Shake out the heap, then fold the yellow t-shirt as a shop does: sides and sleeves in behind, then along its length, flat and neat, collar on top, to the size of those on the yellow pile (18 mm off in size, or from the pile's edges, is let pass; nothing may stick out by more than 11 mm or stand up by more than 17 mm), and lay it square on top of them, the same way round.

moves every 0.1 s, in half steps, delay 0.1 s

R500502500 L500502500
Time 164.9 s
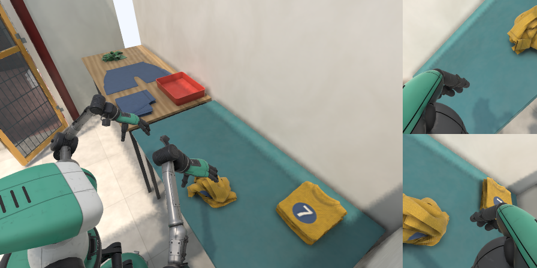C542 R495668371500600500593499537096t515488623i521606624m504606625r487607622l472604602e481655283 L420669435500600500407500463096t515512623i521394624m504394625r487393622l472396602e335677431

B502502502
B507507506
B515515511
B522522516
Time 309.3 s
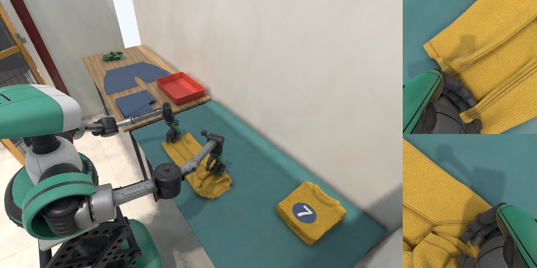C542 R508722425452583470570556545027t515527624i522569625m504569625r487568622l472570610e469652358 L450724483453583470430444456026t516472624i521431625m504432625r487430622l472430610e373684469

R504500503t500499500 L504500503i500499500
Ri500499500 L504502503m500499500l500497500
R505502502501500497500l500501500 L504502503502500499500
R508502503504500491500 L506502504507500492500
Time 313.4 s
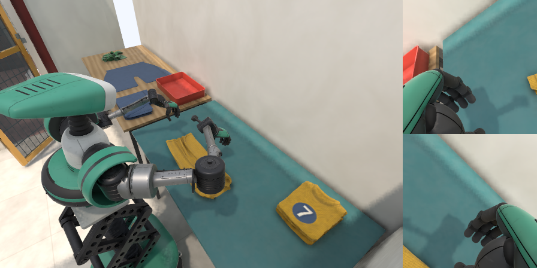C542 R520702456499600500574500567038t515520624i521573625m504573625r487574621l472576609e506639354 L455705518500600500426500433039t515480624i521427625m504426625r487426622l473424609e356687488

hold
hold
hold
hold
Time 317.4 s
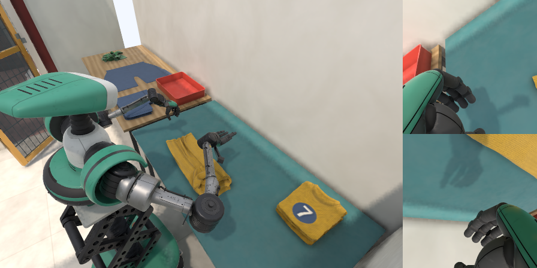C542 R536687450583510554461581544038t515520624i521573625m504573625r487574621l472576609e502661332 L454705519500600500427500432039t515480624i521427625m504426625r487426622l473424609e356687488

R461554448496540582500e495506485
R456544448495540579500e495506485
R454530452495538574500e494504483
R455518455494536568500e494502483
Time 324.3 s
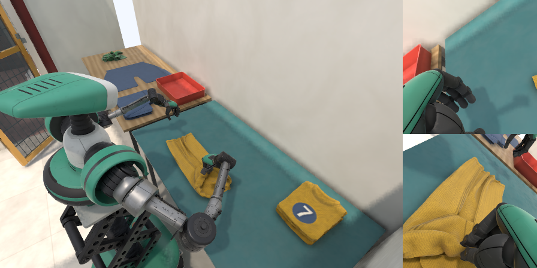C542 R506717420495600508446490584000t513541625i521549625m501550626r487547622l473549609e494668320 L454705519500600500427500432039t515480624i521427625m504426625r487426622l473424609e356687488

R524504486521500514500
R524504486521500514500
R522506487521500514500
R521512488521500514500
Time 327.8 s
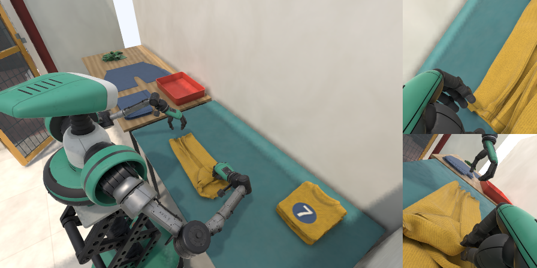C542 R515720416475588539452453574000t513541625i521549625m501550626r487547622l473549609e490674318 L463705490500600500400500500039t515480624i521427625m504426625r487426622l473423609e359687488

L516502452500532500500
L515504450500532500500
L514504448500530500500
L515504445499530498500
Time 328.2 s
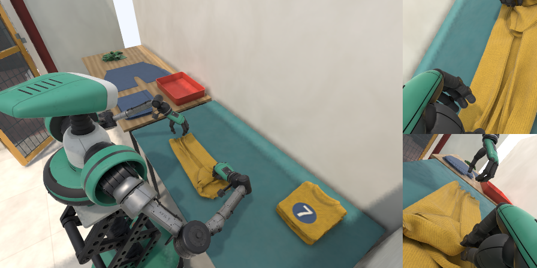C542 R515720416475588539452453574000t513541625i521549625m501550626r487547622l473549609e490674318 L466705479500600500403500524039t515480624i521427625m504426625r487426622l473423609e364688487

L516506443499530498500
L516510438498532501500
L518510437498532501500
L518512437500530500500
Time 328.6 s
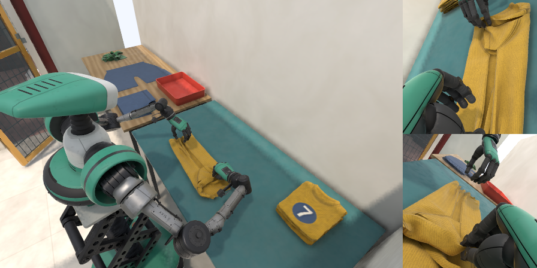C542 R515720416475588539452453574000t513541625i521549625m501550626r487547622l473549609e490674318 L469706467500600500411500546039t515480624i521427625m504426625r487426622l473423609e370689485

L517512436500530500500
L516514438500530500500
L517516440499530498500
L516520443499532498500
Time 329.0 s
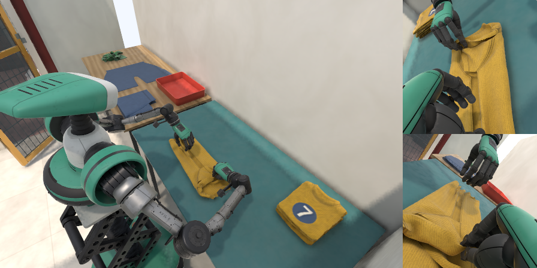C542 R515720416475588539452453574000t513541625i521549625m501550626r487547622l473549609e490674318 L473709451500600500426500567039t515480624i521427625m504426625r487426622l473423609e380690481

L518522446500532500500
L518524451500528500500
L515530454500522500500
L512542465500514500500
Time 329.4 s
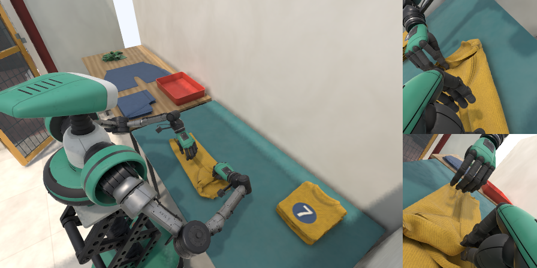C542 R515720416475588539452453574000t513541625i521549625m501550626r487547622l473549609e490674318 L477713441500600500441500581039t515480624i521427625m504426625r487426622l473423609e386690478

L509552473
L506550481
L504538487
L502522495
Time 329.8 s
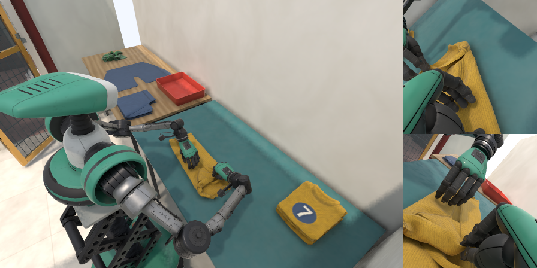C542 R515720416475588539452453574000t513541625i521549625m501550626r487547622l473549609e490674318 L479722435500600500447500585039t515480624i521427625m504426625r487426622l473423609e388692474

hold
L500502500
hold
L500502500
L500508500
L500512500
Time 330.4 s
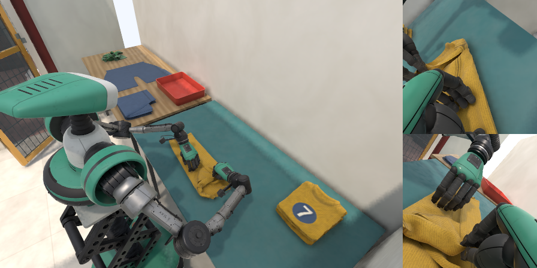C542 R515720416475588539452453574000t513541625i521549625m501550626r487547622l473549609e490674318 L479725434500600500446500584039t515480624i521427625m504426625r487426622l473423609e388693473

L500514500
L500514500
L497514499
L497510499t500500501
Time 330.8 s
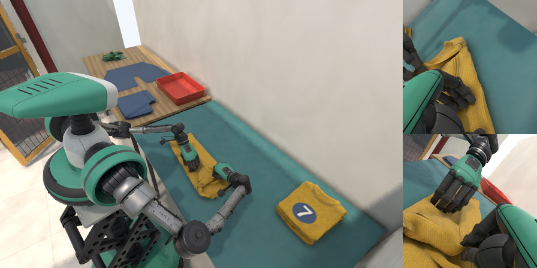C542 R515720416475588539452453574000t513541625i521549625m501550626r487547622l473549609e490674318 L479726434500600500446500584038t515480624i521427625m504427625r487426622l473423609e388693473

Li500499501m500499501
L500508500
Li501498500
L498508501
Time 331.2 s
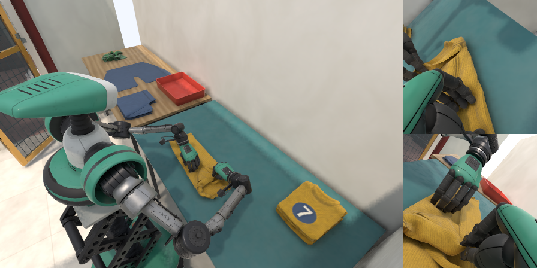C542 R515720416475588539452453574000t513541625i521549625m501550626r487547622l473549609e490674318 L479726434500600500446500584038t515480625i521427626m504427625r487426622l473423609e388693473

hold
hold
L500506500
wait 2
Lm499498500
Lt500500499
hold
R501504497 Li499498501
R504504494
R507504492 L497508499
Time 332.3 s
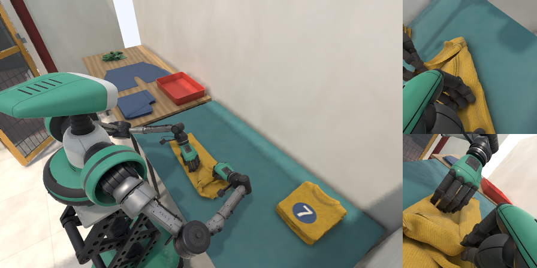C542 R515720415475588539452453574000t513541625i521549625m501550626r487547622l473549609e490674317 L479726434500600500446500584039t515480624i521426626m503426625r487426622l473423609e388693473

R508504489 Li500499500
R509508487 Lt501500501m500500501
R511510486 L500506500m501500501
R507512487
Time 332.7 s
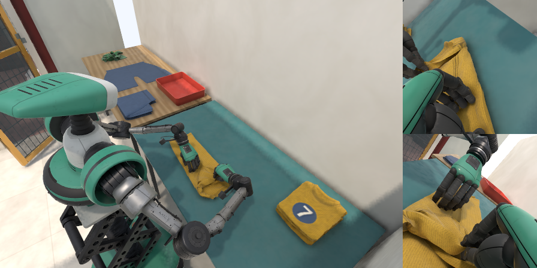C542 R516721413475588539452453574000t513541625i521549625m501550626r487547622l473549609e490674317 L479726434500600500446500584039t515480624i520426626m503426625r487426622l473423609e388694473

R504514491 L500508500i501499500
R504514494
R504512496
R504510498
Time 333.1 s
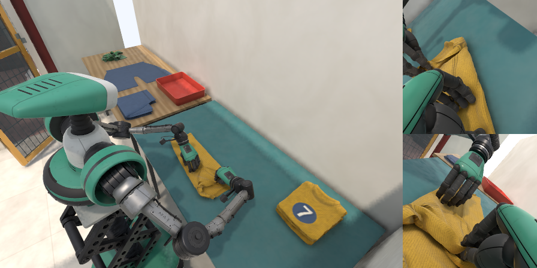C542 R517723411475588540452453574000t513541625i521549625m501550626r487547622l473549609e489674317 L479726434500600500446500584039t515480625i521426625m504426626r487426622l473423609e388693473

hold
hold
R500500500 Lt500501500m500500499
R500498500t506532485i498485493m503494496r500504501l499504501
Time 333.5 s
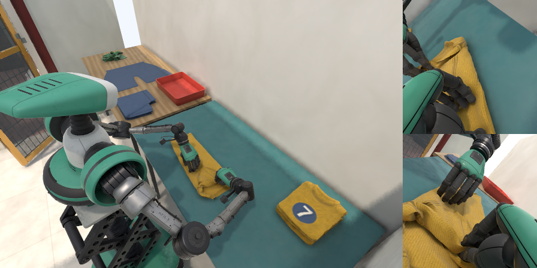C542 R518724411475588539452453574000t513541625i521549625m501550626r487547622l473549609e489675317 L479726434500600500446500584039t515480625i521426625m504426626r487426622l473423609e388693473

R502498499t504507495i500504499m502508499r499517502l497514502 Lm500501500
R502498499t502482499i500521501m502523500r498529502l499525501
R500496500t502475500i499523501m501526501r500520499l501522499
R500496500t501472500i498519499m501519499r502509498 Li500498500
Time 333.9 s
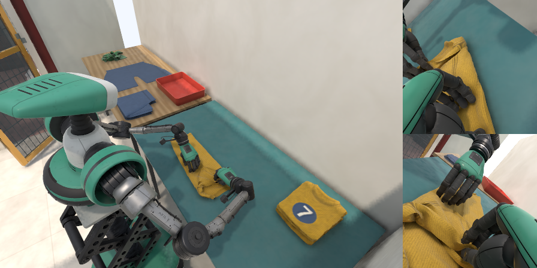C542 R518723411475588539452453574003t514540623i522557626m503560625r486563624l470563611e489674317 L479726434500600500446500584039t515480624i521426625m504426625r487426622l473423609e388693473

R500498500t500487500i499511499m500507499r502506498l501508499
R500498500t500496500e504490498
Rt500501500i500502500r500504500
hold
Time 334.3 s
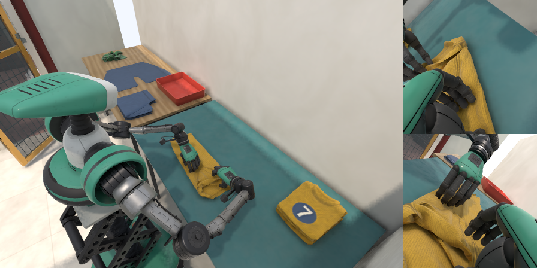C542 R518722411475588539452453574047t515516624i521577625m504577625r488577622l472579610e490673317 L479726434500600500446500584039t515480624i521426625m504426625r487426622l473423609e388693473

Li499499501
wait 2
Li500499500
R501502502 Lt500500499
Lm500499500
hold
Lt500500501
hold
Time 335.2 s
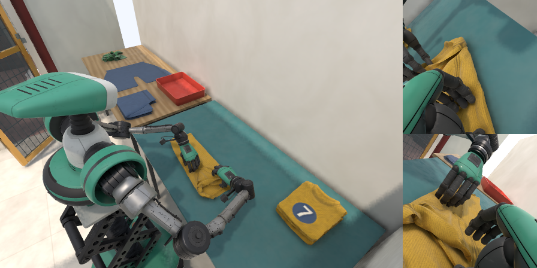C542 R518722411475588539452453574046t515517624i521577625m504577625r488578622l472579610e490673317 L479726434500600500446500584039t515481624i521426626m504426625r487426622l473423609e388693473

Lt500499501i501499500
R502496499497500499500t500494500i500506500m500506500r500506500l500506500
R500486500495502498500t500489500i500511500m500511500r500511500l500511499
R498474501491502496500t500484500i500516500m500516500r500516500l500514497
R497464499487500493500t500485500i500514500m500514500r500514500l500512496
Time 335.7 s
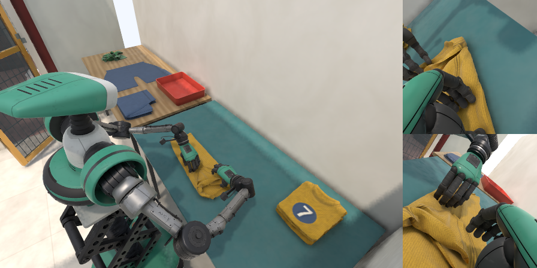C542 R518719411477590536452457576067t515506624i521588626m504588625r488589622l472590609e490670315 L479726434500600500446500584039t515480625i521426626m504426625r487426622l473423609e388693473

R496464497484500490500
R491472496479500486500
R485480496477500485500t500499500 Li500499499
R481484494477500485500
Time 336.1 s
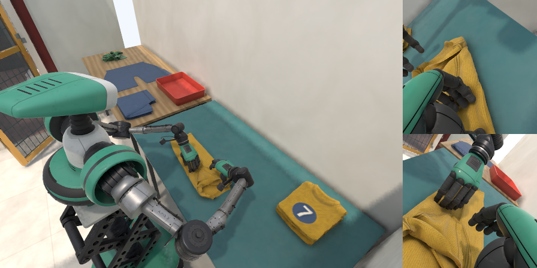C542 R516712410486596522449474582085t515496624i521597626m504597625r488597622l472598606e492663313 L479726434500600500446500584039t515480625i521426625m504426625r487426622l473423609e388693473

R477488494477500485500
R474490493477500485500
R471494492475500486500 Lt500500499m499500500
R469496491475500486500 Li500500501
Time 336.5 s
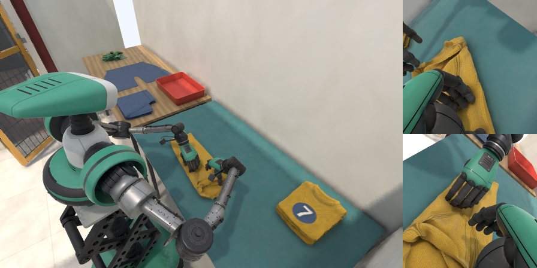C542 R512710408496600507447492585085t515497624i521597626m504597625r488597622l472598606e493659311 L479726434500600500446500584039t515480625i521426624m504426625r487426622l473423609e388693473

R466498490475498486500
R468500489477498485500 Li500499501r500501500l500502500
R469502491477500485500 Lt500494500i500501500m501501500r500504500l500505500
R468506489475500486500 Lt501489499i500504500m501503500
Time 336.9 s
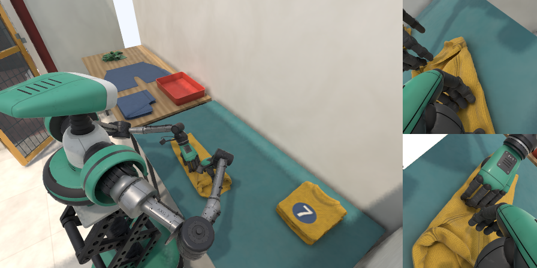C542 R504710404509599486448517583085t515497624i521597626m504597625r488597622l472598606e494658312 L479726434500600500446500584038t515479624i521426625m504426625r487427622l473426609e388693473

R470508488477500485500 Lt501488498i500505499r500503500
R475510490480500487500 Lt501493499m500503500r500503500l500503500
R480510492485500492500 Lt500498500m500503500r500503500l500503500
R484508495490500494500 Lt500502501i500501500r500503500l500503500
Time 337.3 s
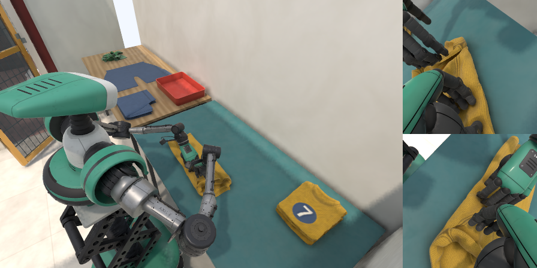C542 R499711402517595472450532580085t515497624i521597625m504597625r488597622l472598606e495659315 L479727434500600500446500584026t516470623i521430625m504429625r487431622l472429609e388693473

R489504496493500495500 Li500500501
L498508501t500503501r500502500l500502500
hold
R500504500 Lr500502500
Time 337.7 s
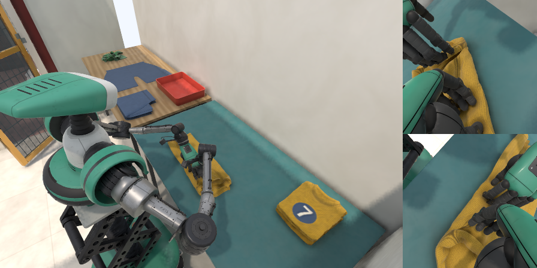C542 R498711401520593468451538579085t515497624i521597626m504597625r488597622l472598606e495661316 L479727434500600500446500584026t516472624i521430625m504430625r487434622l472432609e388693473

Lm500501500l500501500
R500504500
R500508500
R498512501
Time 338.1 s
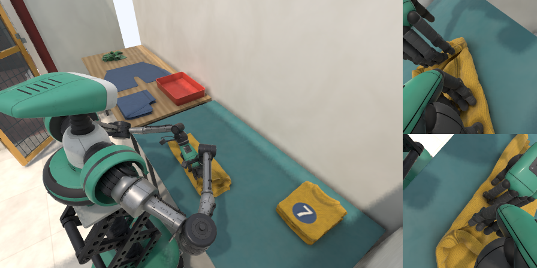C542 R498712401520593468451537579085t515497624i521597625m504597625r488597622l472598606e495661316 L479727434500600500446500584026t516472624i521430625m504431625r487436622l472433609e388693473

R497514499
R497514499500498500500
R499514498
R500514500
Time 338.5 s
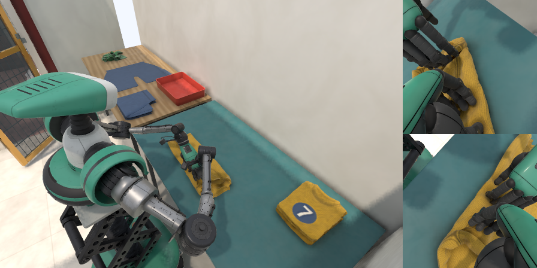C542 R497714401520593468450537578085t515497624i521597625m504597625r488597622l472598606e495661316 L479727434500600500446500584026t516472624i521430625m504431625r487436622l472433609e388693473

R500514500
R498514501
R498514501
R497512499
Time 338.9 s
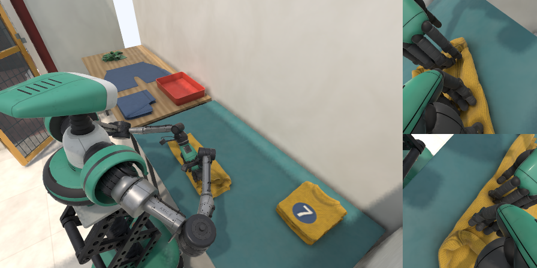C542 R497717401520593468450537578085t515497624i521597625m504597625r488597622l472598606e494662316 L479727434500600500446500584026t516472624i521430625m504431625r487436622l472433609e388693473

R499512498
R500514500 Lt499502501
R500514500
R500512500
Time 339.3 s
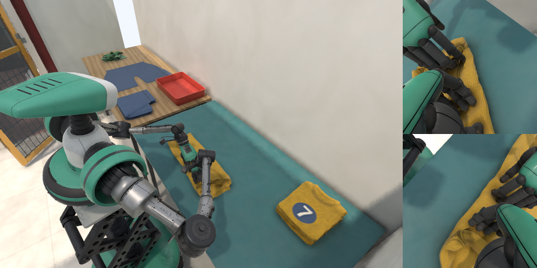C542 R497719400520593468450537578085t515497624i521597625m504597625r488597622l472598606e494662316 L479726434500600500446500584026t515472624i521430625m504431625r487436622l472433609e388693473

R503510496 Lt500502500m500502500r500501500l500501500
R505510493
R506508490 L498506501
R504506491
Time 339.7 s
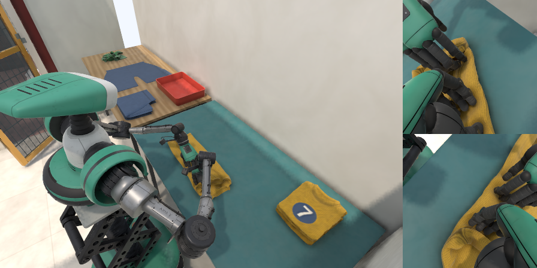C542 R497721399520593468450537578085t515497624i521597625m504597625r488597622l472598606e494662315 L479726434500600500446500584026t515472624i521430625m504431625r487436622l472434609e388693473

R504506491 L499508503
R506504490
R505502488
R505502488
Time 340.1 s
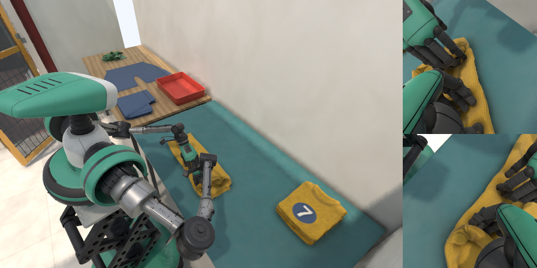C542 R499721397520593469450537578086t515497624i521597625m504597625r488598622l472598606e493660313 L479726434500600500446500584027t515473624i521430625m504432625r487436622l472434609e388693473

R506504490
R506504490r500499499
R506504490m501499500
R506502490
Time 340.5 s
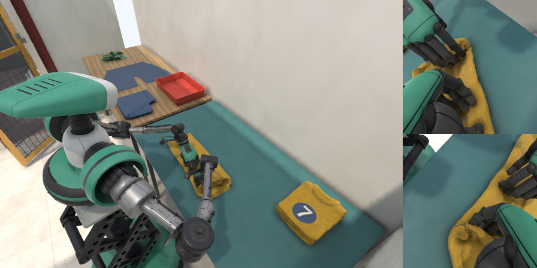C542 R500721395520593469450537578086t515497624i521598625m504597625r488598621l472598606e493659311 L479726434500600500446500584027t515473624i521430625m504431625r487436622l472434609e388693473

R508502489i501499500
R508504489i501498500r500499501
R506504490
R506504490i500499500r500500501
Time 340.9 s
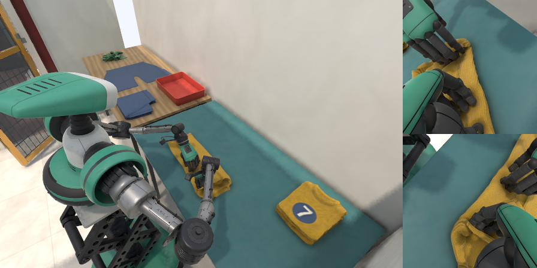C542 R501721393520593469450537578085t515497624i522596625m505597625r488597622l472598606e492656309 L479726434500600500446500584027t515473624i521430625m504432625r487437622l472434609e388693473

R506502490m499500500
R506502490
R506502490
R506504490
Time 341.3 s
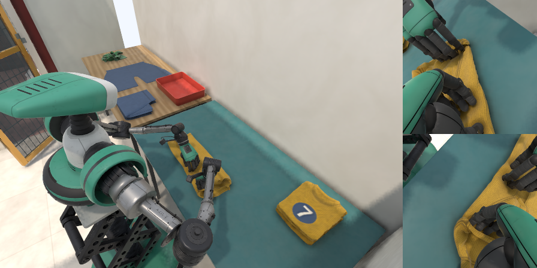C542 R502721391520593469450537578085t515497624i521596625m504597625r488597622l472598606e492655308 L479726434500600500446500584027t515473624i521430625m504432625r487437622l472434609e388693473

R507502492i499500500
R507502492
R508502489
R508504489i500499501
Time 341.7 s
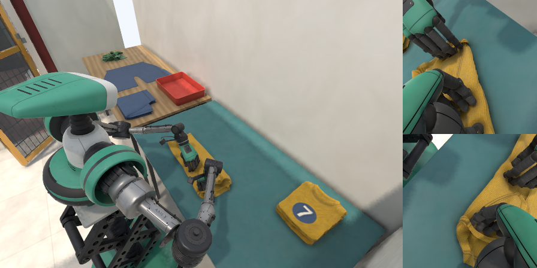C542 R504721389520593469450537578085t515497624i521597625m504597625r488597622l472598606e491653307 L479726434500600500446500584027t515473624i521430625m504432625r487437622l472434609e388693473

R506504490
R506504490
R507502492
R505504493i501497500
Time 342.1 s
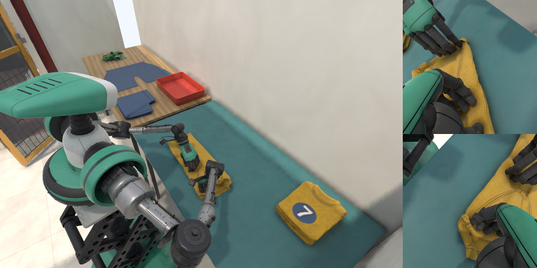C542 R505721387520593469450537578086t515497624i521599625m504597625r488597622l472598606e491651306 L479726434500600500446500584027t515473624i521430625m504432625r487437622l472434609e388693473

R503504496i501496500
Rm501500500
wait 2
R499502498m500499501
R497502495i500498501
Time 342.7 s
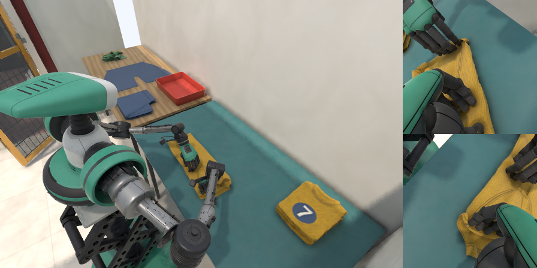C542 R505721386520593469450537578085t515497624i521596625m504597625r488597622l472598606e491650305 L479726434500600500446500584027t515473624i521430625m504432625r487437622l472434609e388693473

R496504493498498501500
R497504490
R498504487
R499502485i500499500
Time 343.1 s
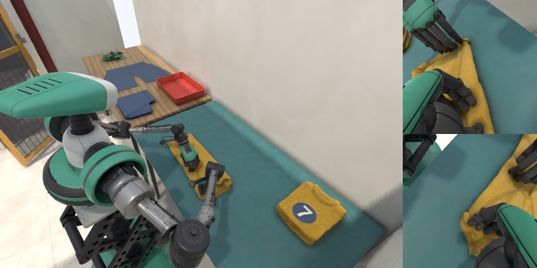C542 R505721384520593468450537578085t515497624i521596626m504597626r488597622l472598606e490649305 L479726434500600500446500584027t515473624i521430625m504432625r487437622l472434609e388693473

R500504487m500499499
R502504486
R503504487i500500499m500500499
R504502489i500501499m500501500
